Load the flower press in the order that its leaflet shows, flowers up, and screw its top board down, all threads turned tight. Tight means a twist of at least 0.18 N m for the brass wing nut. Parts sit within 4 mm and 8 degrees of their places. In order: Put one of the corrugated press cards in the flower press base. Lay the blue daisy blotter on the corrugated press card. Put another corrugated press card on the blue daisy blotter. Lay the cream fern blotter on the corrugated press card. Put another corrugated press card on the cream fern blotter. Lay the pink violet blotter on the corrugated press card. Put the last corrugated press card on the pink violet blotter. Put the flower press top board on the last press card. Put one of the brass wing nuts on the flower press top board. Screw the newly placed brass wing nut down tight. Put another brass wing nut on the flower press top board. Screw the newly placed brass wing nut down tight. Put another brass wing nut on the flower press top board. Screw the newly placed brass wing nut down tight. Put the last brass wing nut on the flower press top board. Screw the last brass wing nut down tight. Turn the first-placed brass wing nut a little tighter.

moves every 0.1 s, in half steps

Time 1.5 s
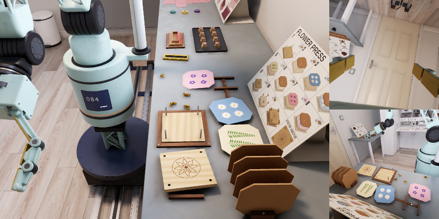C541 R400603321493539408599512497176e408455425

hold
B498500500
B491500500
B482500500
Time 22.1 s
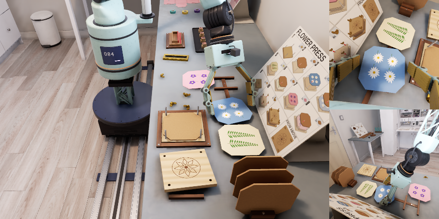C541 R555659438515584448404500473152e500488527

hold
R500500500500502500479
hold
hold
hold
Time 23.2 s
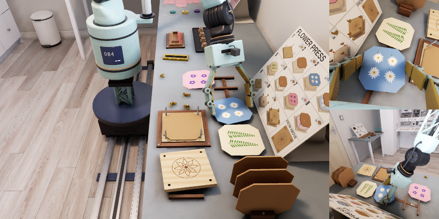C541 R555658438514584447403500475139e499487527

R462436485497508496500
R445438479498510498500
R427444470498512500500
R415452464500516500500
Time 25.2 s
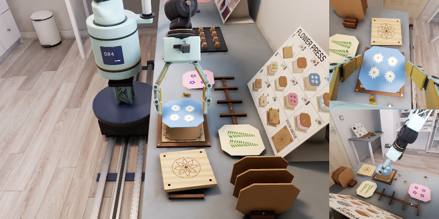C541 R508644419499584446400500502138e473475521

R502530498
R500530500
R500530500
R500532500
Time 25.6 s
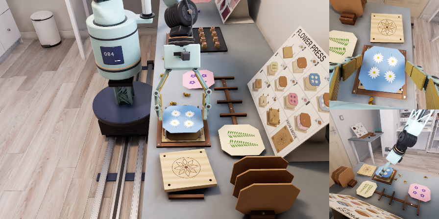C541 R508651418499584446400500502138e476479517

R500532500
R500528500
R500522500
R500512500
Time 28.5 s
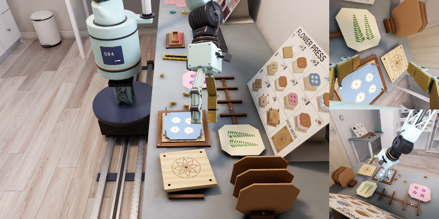C541 R526643405496574433461437433152e487486518

R525492483495474526500
R523490481493474526500
R523492481495474526500
R523490483495474526500
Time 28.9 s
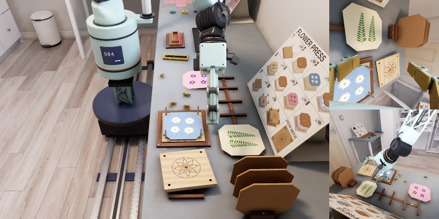C541 R531642401495571430486430430152e490488518

R525492481495474526500
R523494481495474526500
R523494481495474527500
R525492481495474527500
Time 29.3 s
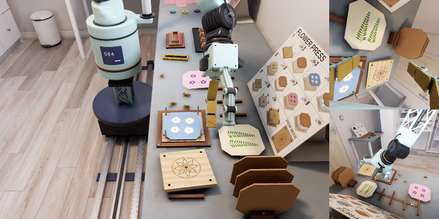C541 R536640397495568427518429432152e493491517

R525494481495474527500
R522494479495474527500
R522496479495474527500
R520498480495474527500
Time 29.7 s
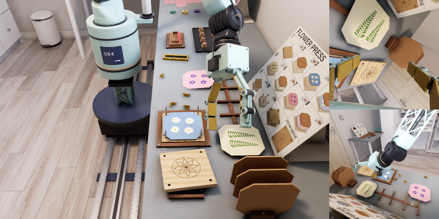C541 R541639393495566425546435440152e496494516

R522496477495474527500
R522496477495476527500
R522498477495476527500
R522500479495476527500
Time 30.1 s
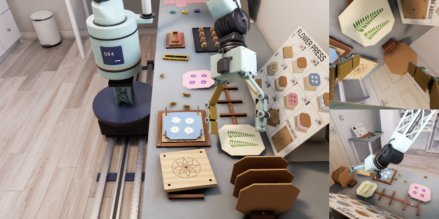C541 R546638388496563423570446452152e499498514

R522500477495476527500
R522498477493476528500
R520500478493476528500
R520502476495474527500
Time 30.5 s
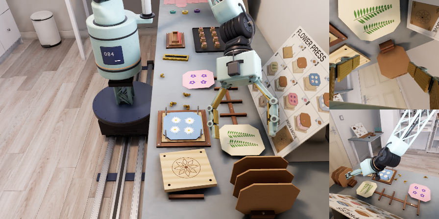C541 R550638383496560420587463468152e501502513

R517506474496476529500
R515504474496476529500
R518506476496476529500
R511506475495478527500
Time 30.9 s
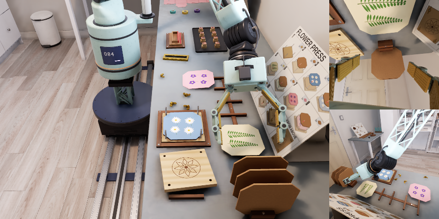C541 R554639377497558418598484486152e503507510

R512508477495482524500
R507504482496484519500
R506504489497490513500
R503502493497494505500
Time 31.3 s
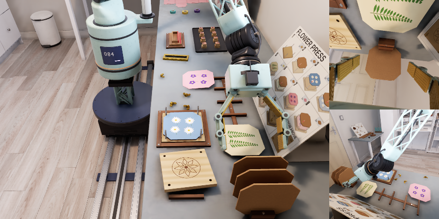C541 R556641373498555417600500497152e504510508

hold
R498500498500500500500
hold
R500500500
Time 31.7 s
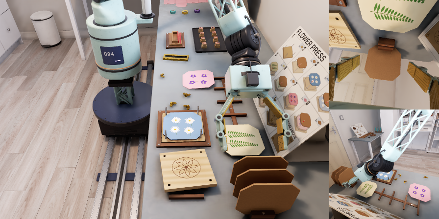C541 R556641373498555416600500498152e504511508

R500500498
R500512482
R499524465498500500500
R499530455
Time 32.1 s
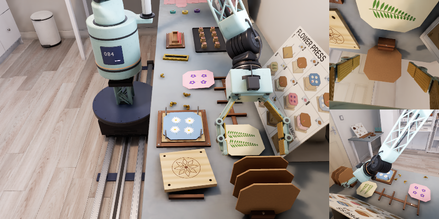C541 R556644369498555416600500498152e504514505

R499526457
R499522464
R499516474
R501508485
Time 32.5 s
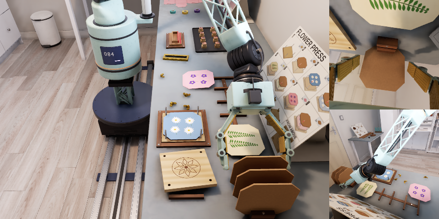C541 R556648362498555416600501498152e504522500

R501504494
hold
R500500498
hold
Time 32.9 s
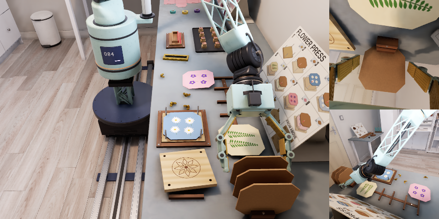C541 R556649361498554416600500498152e504523500

R500500500500500500479
hold
hold
hold
hold
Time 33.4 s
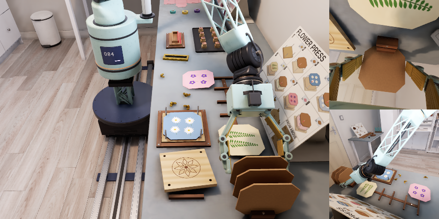C541 R556649361498554416600500498139e504523500

hold
hold
hold
R500478500500500498500
R496456503501500494500
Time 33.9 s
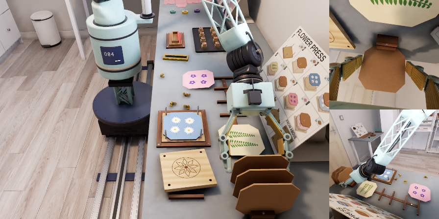C541 R556646361499554416600499498139e504522500

R490446512505502485500
R486452519510504478500
R478462525513508473500
R473472530516510470500
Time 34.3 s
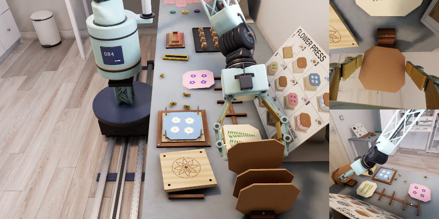C541 R553637364504557418599485494139e497509504

R472482534518510468500
R471484537518510468500
R469488537518510470500
R469490537520510469500
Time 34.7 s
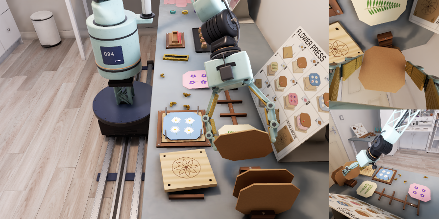C541 R546633373514565425590460482139e488498507

R469494537522512469500
R467496539523512471500
R467496539523512471500
R467498539525512472500
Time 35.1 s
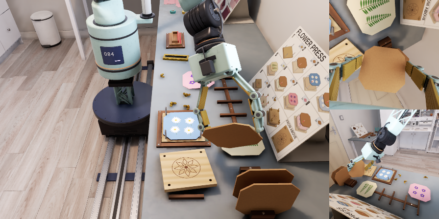C541 R540631381522571433577445467139e479489509

R466502542527512472500
R468502541525512474500
R466504542525512474500
R466510544527512474500
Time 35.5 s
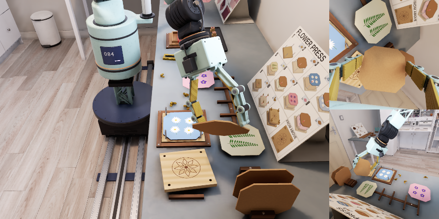C541 R535631388529577442564440452139e471483510

R466508542528512476500
R466508544531512480500
R460520553535516481500
R469506537532518479500
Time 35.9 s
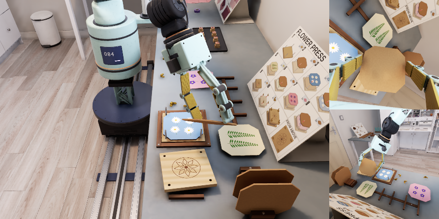C541 R527632397537582456545443432139e462479511

R467510539531514481500
R469512539533514483500
R469512537534514485500
R471512537532514487500
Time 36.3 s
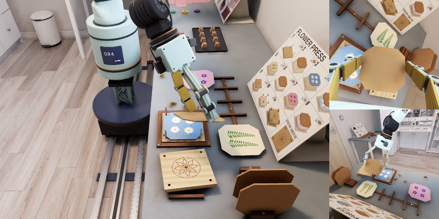C541 R520633405543585470529455415139e456478509

R473514536532516487500
R472516534534516487500
R472518534534516489500
R472520534534516489500
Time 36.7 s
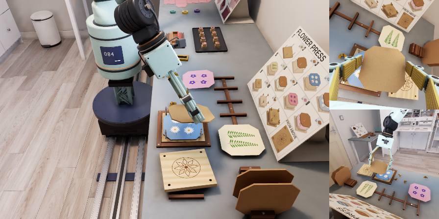C541 R515636413547587484514475404139e450479506

R474522532532516487500
R475526528532514487500
R480524524529512490500
R485522517523510493500
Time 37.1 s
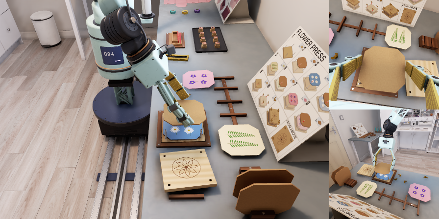C541 R510640418553585495503493400139e445483500

R492516512515506495500
R495510505507504496500
R498504502504502499500
hold
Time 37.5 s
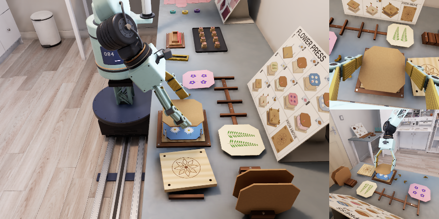C541 R509643420555584500499500400139e444485498

hold
hold
R498514500
R498526500500500498500
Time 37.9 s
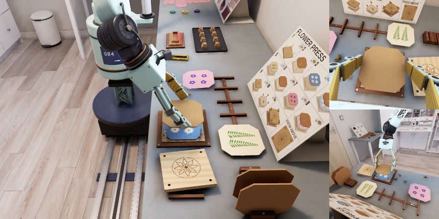C541 R509645420554584500499501400139e444486497

R500532498
R500528500
R500528500
R500530500
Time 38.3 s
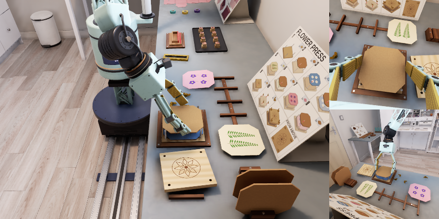C541 R509651420555583500499501400139e444490494

R500532500
R500530500
R500520500
R500512500
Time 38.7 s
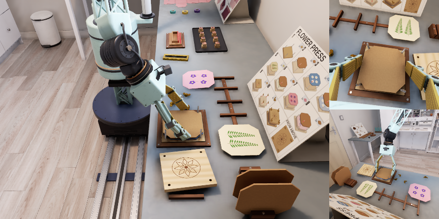C541 R509657420555583500499501400139e445493491

hold
R500504500500500500513
hold
R500500500
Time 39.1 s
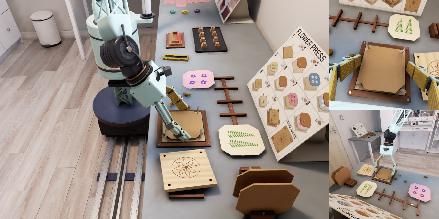C541 R509657420555583500499501400152e445494490

hold
hold
hold
R511482496
R526464489
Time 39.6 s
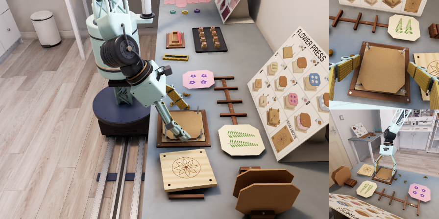C541 R510656419556583500499501400152e445493491

R543452481
R556450474
R571452469
R578458464
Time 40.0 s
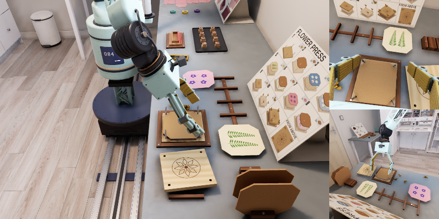C541 R522645414555584500499501400152e451491494

R584470463
R588480462498502498500
R591498463
R587514466
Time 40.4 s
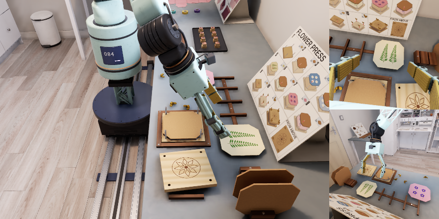C541 R540641406554584501499501400152e461497493

R572524473
R553528481
R533522489
R517514494
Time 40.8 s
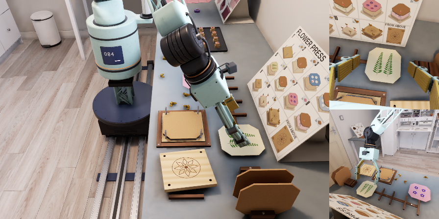C541 R553646402554584501499501400152e469506490

R506506499
R502502500498502498500
hold
hold
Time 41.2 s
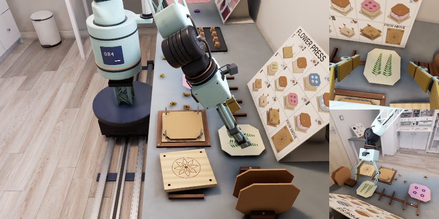C541 R553647402555584499498500400152e469506490

R506520499
R514538499
R518548498
R515540501
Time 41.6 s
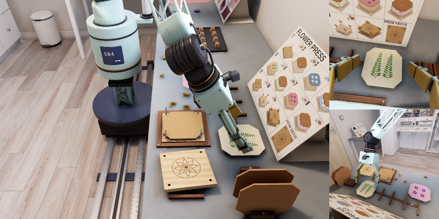C541 R556653401555584499499500400152e471510488

R511534502
R508526500
R504514499
R502508500
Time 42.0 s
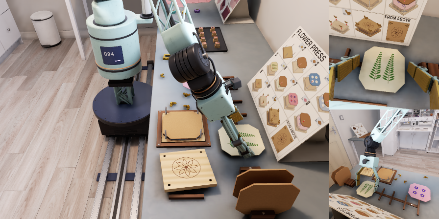C541 R558659401555584499498500400152e473514486

hold
hold
R500500500500500500479
hold
hold
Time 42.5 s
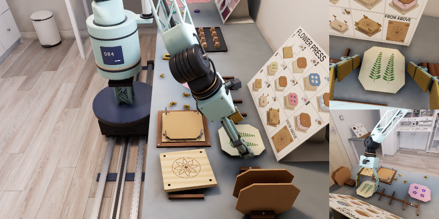C541 R558659401555584499498500400149e473514486

hold
hold
hold
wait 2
R491478504
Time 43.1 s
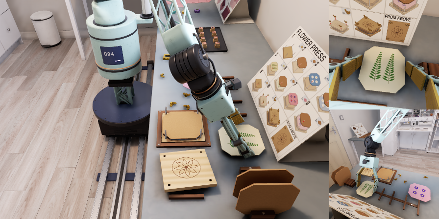C541 R558659401555584499498500400139e473514486

R479454508
R460434514
R443434522
R426440527
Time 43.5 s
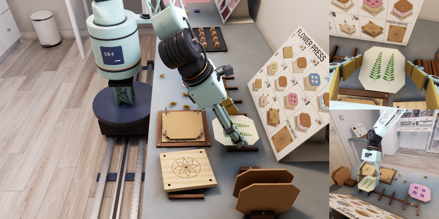C541 R550647404555583498497499400139e467503491

R415450532
R407466535
R402478538
R400492539
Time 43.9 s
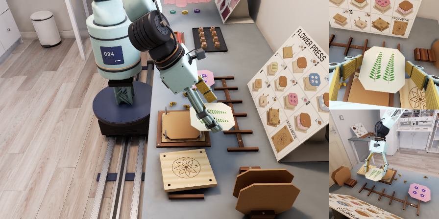C541 R533640411556583497497498400139e455490497

R402504538
R417516533
R438522525
R460518516
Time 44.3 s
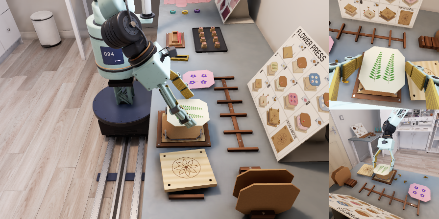C541 R512641419556583498498499400139e445485498

R477510509
R491506504
hold
R500500500
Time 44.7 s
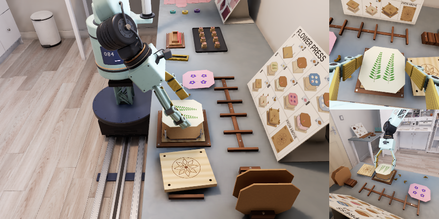C541 R509643420555584499498500400139e444485498

hold
R500502500
R500514500
R502526500
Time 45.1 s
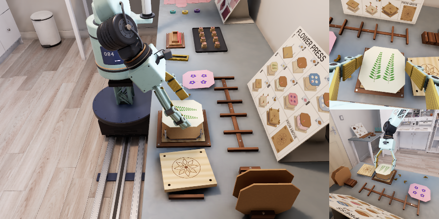C541 R509644420555584499498500400139e444486497

R502532500
R500530500
R498526500500500500500
R500526500
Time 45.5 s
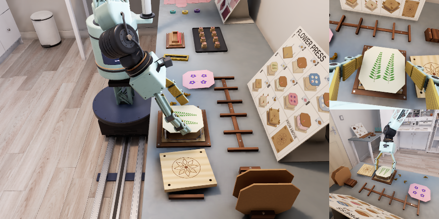C541 R509650420555584499499500400139e444489494

R500526500
R500524500
R500516500
R500510500
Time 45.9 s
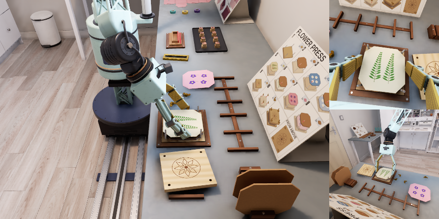C541 R509655420555584500499500400139e445492492

R500506500
R500504500500500500513
hold
hold
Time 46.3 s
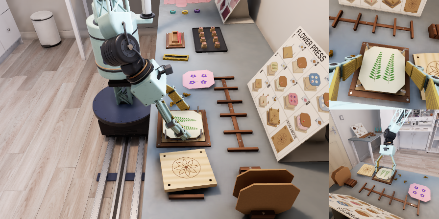C541 R509656420555584500499500400141e445493491

hold
hold
hold
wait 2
R503486495491494504500
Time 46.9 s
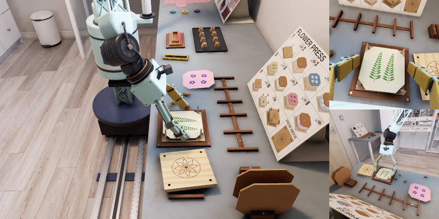C541 R509656419555584499499500400152e445493491

R506470491479488508500
R512460489474486511500
R515460485470484512500
R519460482468484513500
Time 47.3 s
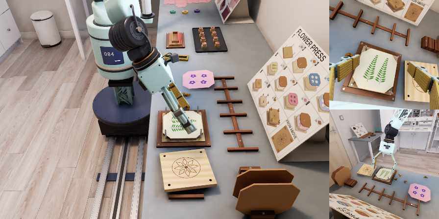C541 R512648417549586488512480403152e448486499

R518460480468484515500
R522464477470484514500
R525470474470484514500
R527474472470484514500
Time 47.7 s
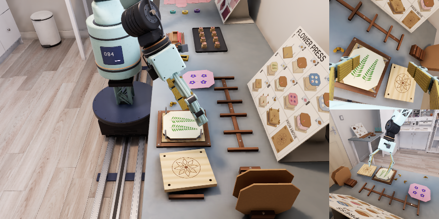C541 R517641411543587475527461412152e453480506

R531474471468484515500
R531476469469486517500
R532482469469486517500
R534486467471484518500
